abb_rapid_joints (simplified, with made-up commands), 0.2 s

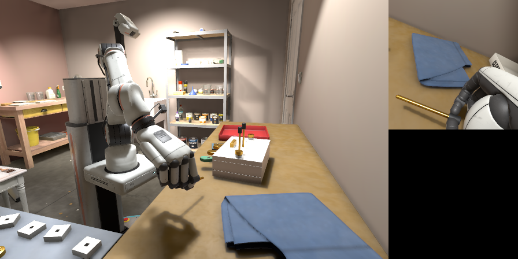R joints 33 5 111 26 44 -62, 585 -208 74, 2 12 -99, 100 -9 1, 0, tips 24 49 154, 26 78 156, 9 64 89, -15 61 79, -31 59 72. Torso joints 375. Base. Camera 931 -649 385, -54 81 -24, 84 55 -2
MoveAbsJ [33.0,5.3,110.8,26.1,43.9,-61.6], v10, fine, tool0;
g_MoveTo 0.3;
Set_thumb [24.4,49.5,153.8];
Set_index [26.0,78.4,156.2];
Set_middle [9.0,63.7,89.1];
Set_ring [-14.7,60.9,79.1];
Set_little [-31.3,59.5,71.9];
Set_torso [375.3];
Set_base [0.0,0.0,0.0];

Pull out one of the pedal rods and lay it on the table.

MoveAbsJ [36.9,13.0,107.9,34.2,46.7,-69.8], v300, fine, tool0;
g_MoveTo 0.0;
Set_thumb [25.6,63.7,147.7];
Set_index [28.2,65.2,148.9];
Set_ring [-15.0,61.4,78.8];
Set_little [-30.6,59.4,71.9];
Set_base [-0.1,-0.1,0.0];
